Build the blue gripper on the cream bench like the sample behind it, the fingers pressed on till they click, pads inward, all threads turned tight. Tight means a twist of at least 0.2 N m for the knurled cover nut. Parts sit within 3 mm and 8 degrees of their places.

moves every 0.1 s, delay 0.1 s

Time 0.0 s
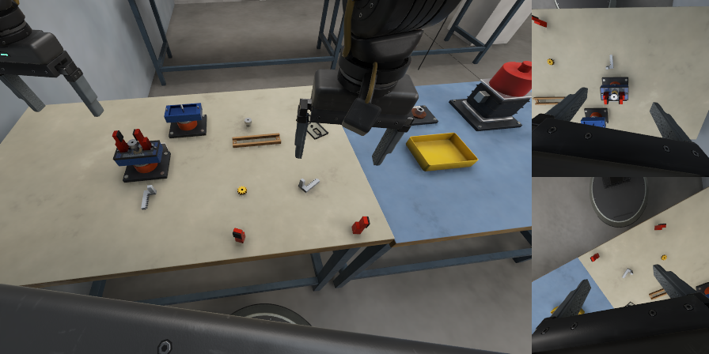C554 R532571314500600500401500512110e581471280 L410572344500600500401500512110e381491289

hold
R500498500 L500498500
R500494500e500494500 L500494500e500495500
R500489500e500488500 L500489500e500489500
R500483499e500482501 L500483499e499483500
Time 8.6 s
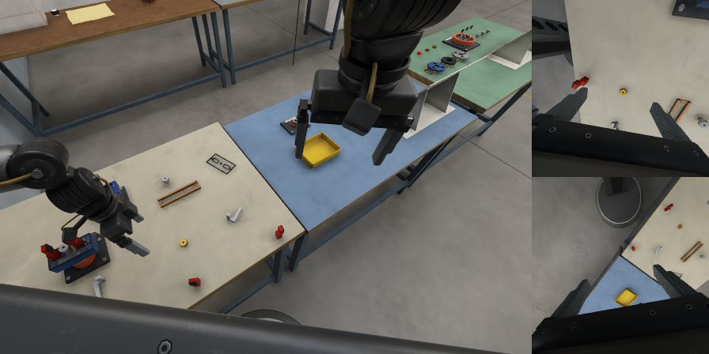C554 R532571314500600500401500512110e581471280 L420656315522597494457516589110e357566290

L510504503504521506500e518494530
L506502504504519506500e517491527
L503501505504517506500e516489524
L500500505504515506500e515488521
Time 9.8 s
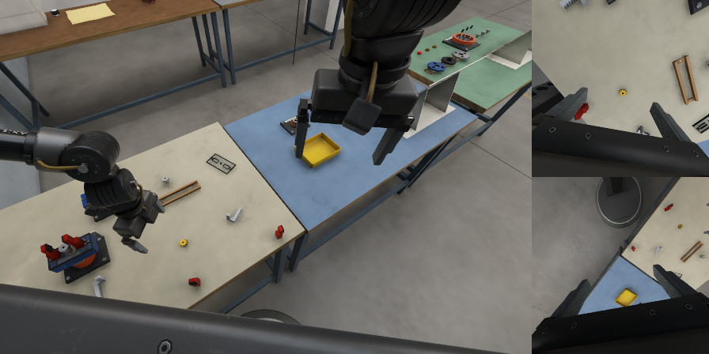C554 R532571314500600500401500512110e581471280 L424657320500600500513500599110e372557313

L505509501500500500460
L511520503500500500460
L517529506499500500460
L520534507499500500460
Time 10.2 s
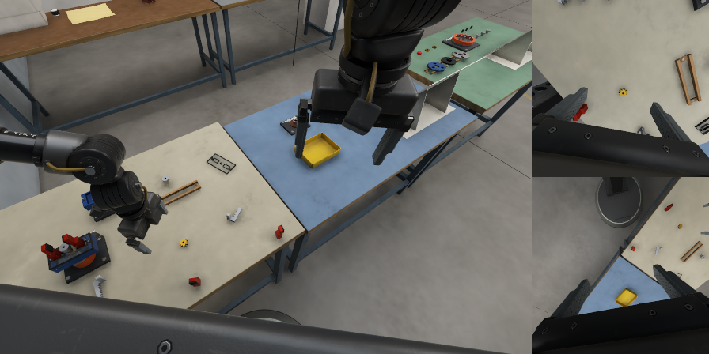C554 R532571314500600500401500512110e581471280 L426661320500600500513500599106e375560315

L520536507500500500460
L517534505501500500465
L512529503e515519507
L507524502500500499500e511514504
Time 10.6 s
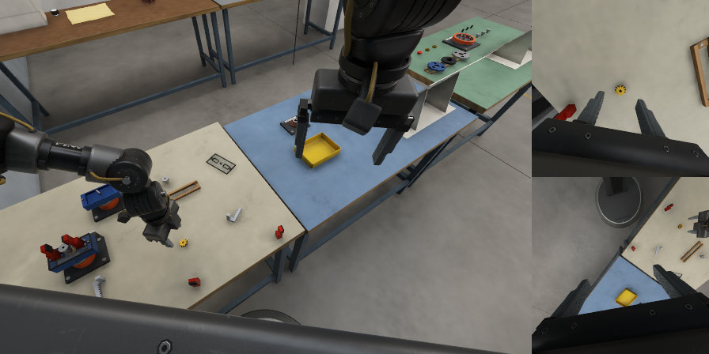C554 R532571313500600500401500512110e581471280 L434675323499600499513501599048e384570321

L503518501
L501514500
L500509500
L500507500
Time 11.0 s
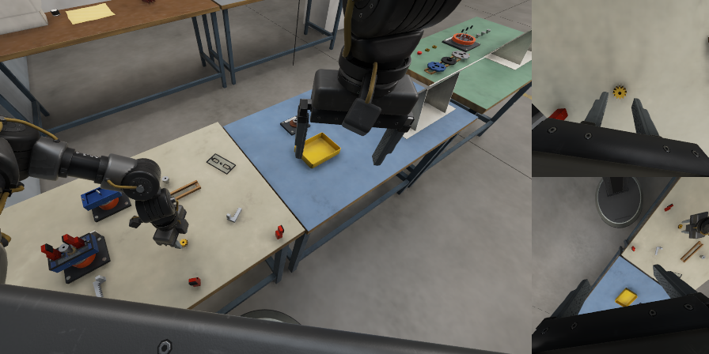C554 R532571314500600500401500512110e581471280 L436684323500600499513501599042e387575322

L500504500
L500502500
L500501500
hold
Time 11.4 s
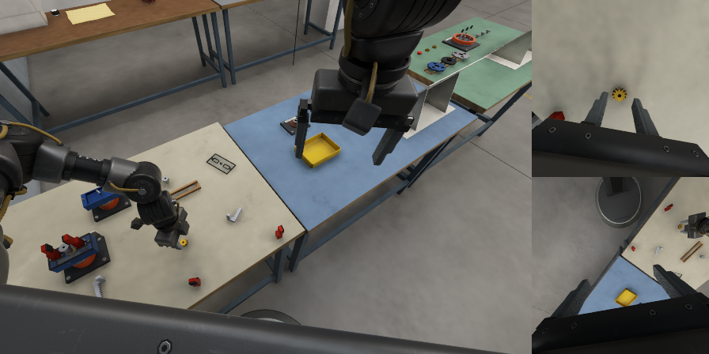C554 R532571314500600500401500512110e581471280 L436686323500600499513501599042e388577322

hold
hold
L499505498
L499510497
L499513497
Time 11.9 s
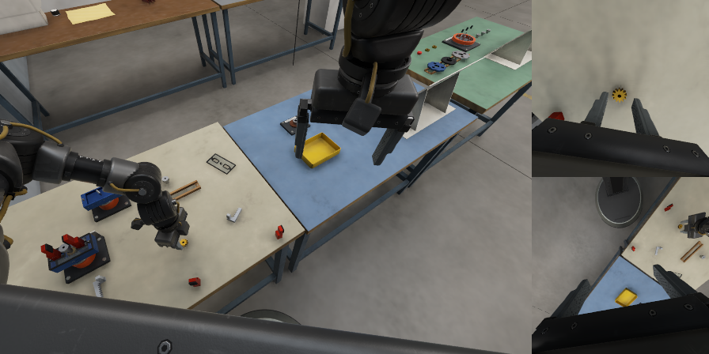C554 R532571314500600500401500512110e581471280 L435687323500600499513501599042e388578321

L500511499
hold
hold
hold
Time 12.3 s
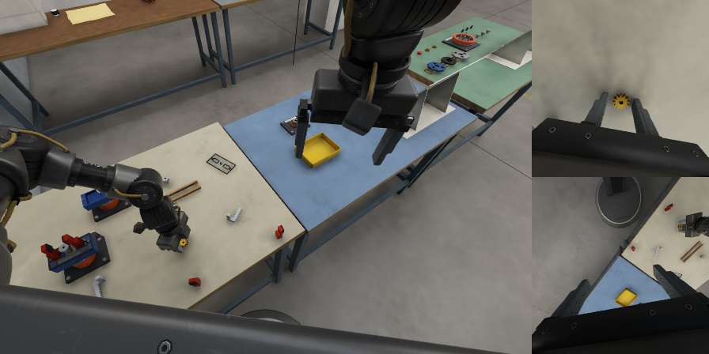C554 R532571314500600500401500512110e581471280 L435691322500600499513501599042e388580321

L500500500501500500460
L500500500501500500460
L500500500500500500460
L500500500500500500465
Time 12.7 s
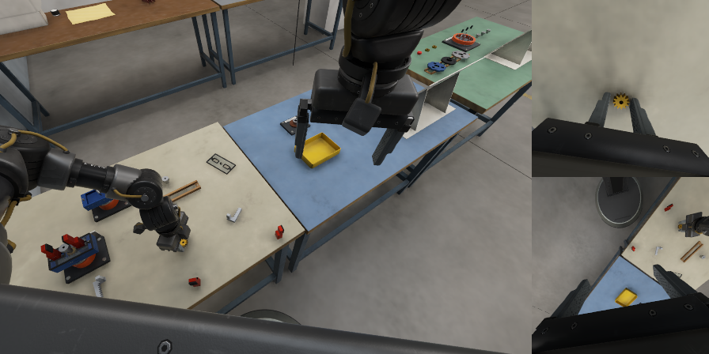C554 R532571314500600500401500512110e581471280 L435691323500600500513500599028e388580321

hold
hold
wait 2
L499488501500499500500
L495476503500496500500
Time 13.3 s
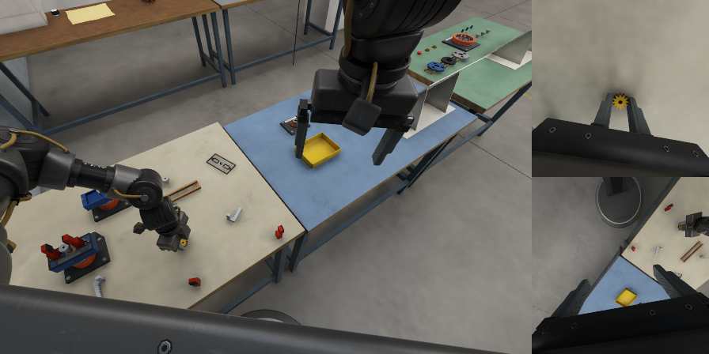C554 R532571314500600500401500512110e581471280 L435689322500600500512500599026e387580321

L485471508500488500500
L475474513499480500500
L464477518499473500500e474477485
L457480522500468501500e473478482
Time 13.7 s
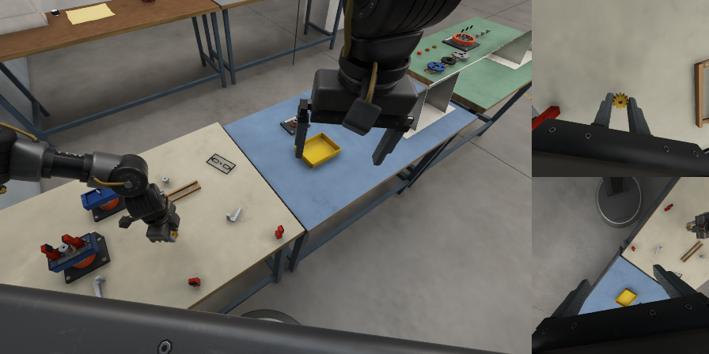C554 R532571314500600500401500512110e581471280 L428680327500600500492500600026e381573318

L455482524500465500500e474480480
L455483524500465500500
L454483524500464500500
L454483523500465501500
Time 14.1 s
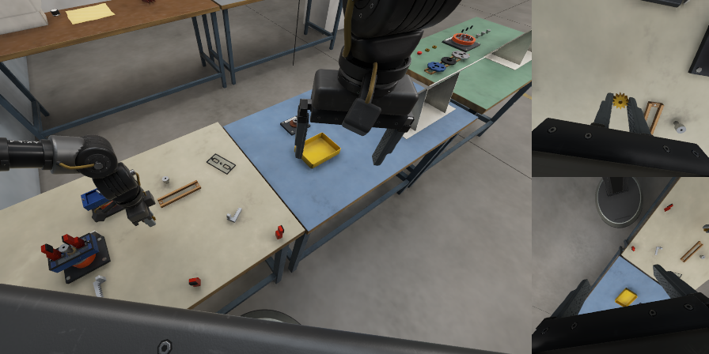C554 R532571314500600500401500512110e581471280 L407671337501600500441501581026e369564308

L454482524500464501500
L453483524500464501500
L454483524500465500500
L454483525500465500500
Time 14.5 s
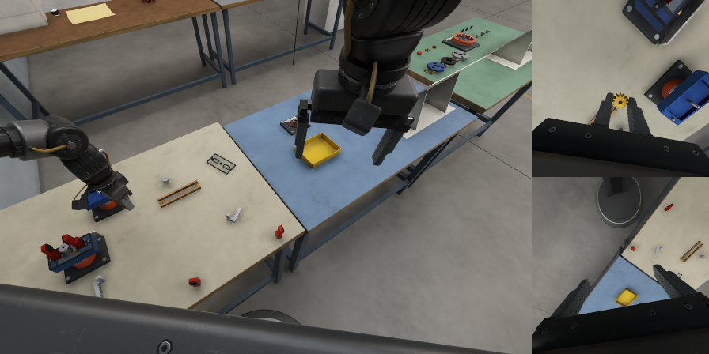C554 R532571314500600500401500512110e581471280 L388664347500600500409500541026e364561303

L454483524500465501500e500493501
L455484524500465501500e503494504
L456487523500466501500e506498507
L460492521500469501500e509504511
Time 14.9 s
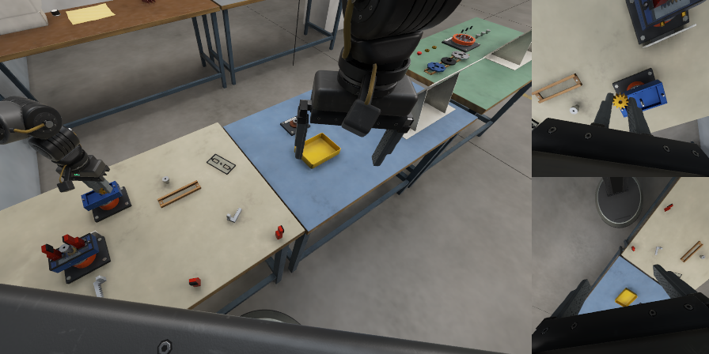C554 R532571314500600500401500512110e581471280 L369658357500600499400500492026e365559304

L469503516500476501500e512506513
L480514511501484501500
L491517505
L498513501500498500500
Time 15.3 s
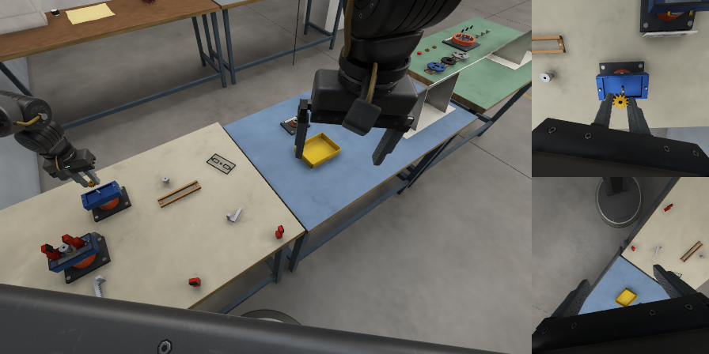C554 R532571314500600500401500512110e581471280 L360661362500600500405500468026e369561308

L500509500
L500507500
L500505499
L501503500
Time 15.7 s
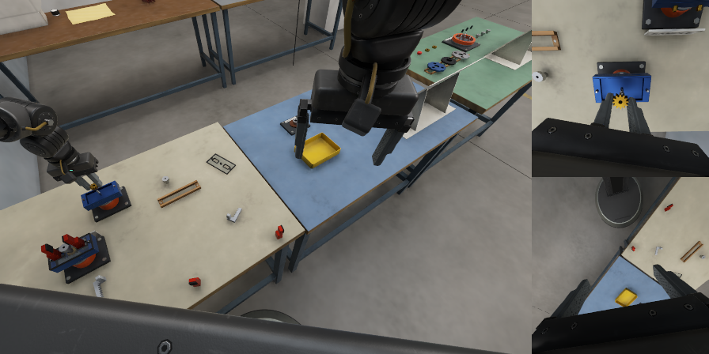C554 R532571314500600500401500512110e581471280 L360665362500600499406500467026e370565310

L501502500
hold
hold
hold
L500499500
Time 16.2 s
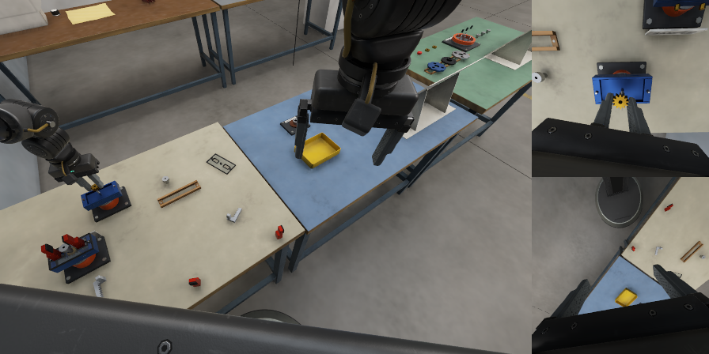C554 R532571314500600500401500512110e581471280 L360666362500600500405500467026e370565310

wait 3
L500500497
L499502496500501500500
L498504496
L499505497
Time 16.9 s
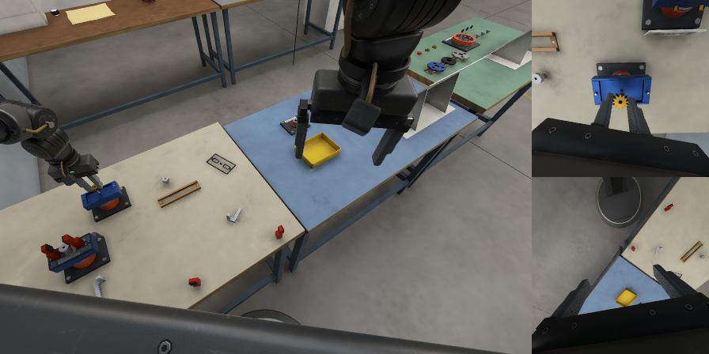C554 R532571314500600500401500512110e581471280 L360666361500600500405500468026e370565309

L500507498
L500510499
L500513500
L500513500
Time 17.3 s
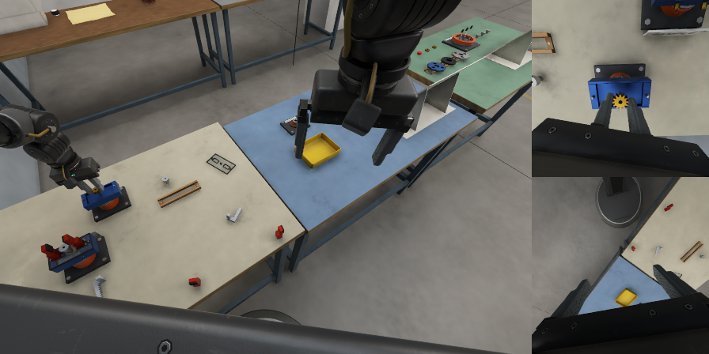C554 R532571314500600500401500512110e581471280 L360669361500600500405500468026e370567309

L500512500
L500510500
L500506500
L500502500
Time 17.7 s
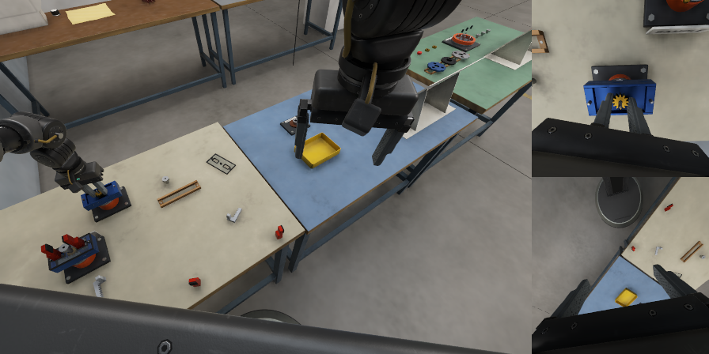C554 R532571314500600500401500512110e581471280 L360674361500600499405500468026e372571311

hold
hold
L500500500500500500510
L500500500500500500508
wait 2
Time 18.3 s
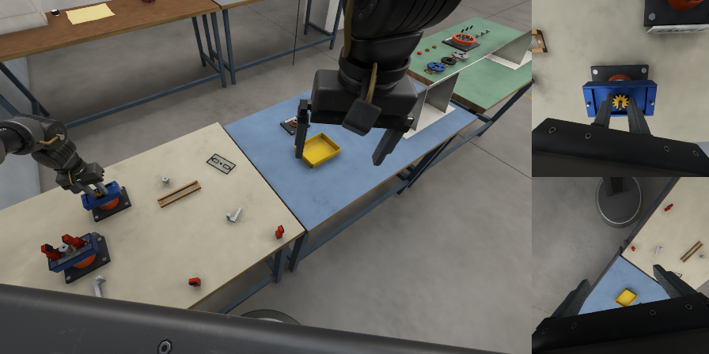C554 R532571314500600500401500512110e581471280 L360675361500600500405500468028e372571311

hold
hold
hold
L500500500
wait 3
L500488499
L501476499
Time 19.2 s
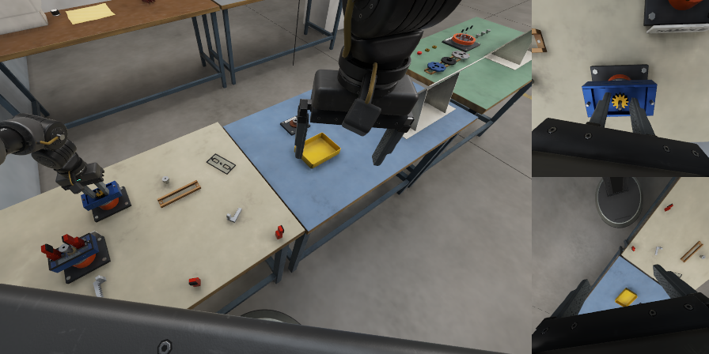C554 R532571314500600500401500512110e581471280 L359675361500600500405500468034e373571311

L502469499
L506471496500500500497
L516477487500498500500
L527486478500496500500e481487479
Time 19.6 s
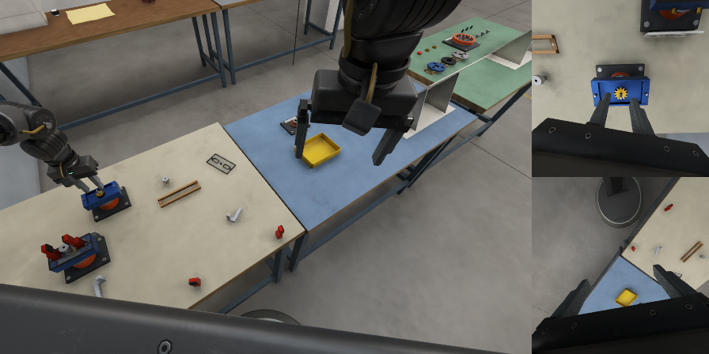C554 R532571314500600500401500512110e581471280 L361664360500600500405500468031e368564307

L535495470500495500500e482491477
L537502464500495500500
L535506458500494500500
L530508454499493499500
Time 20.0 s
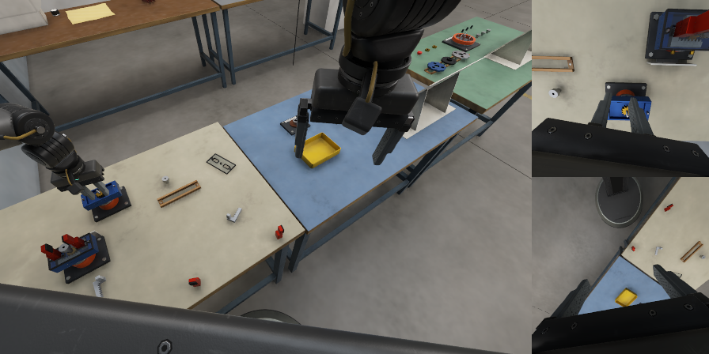C554 R532571314500600500401500512110e581471280 L373661349499600501407500462031e360560298

L524508452499493499500
L518509449500493499500
L512509446500493499500
L505508445500494499500
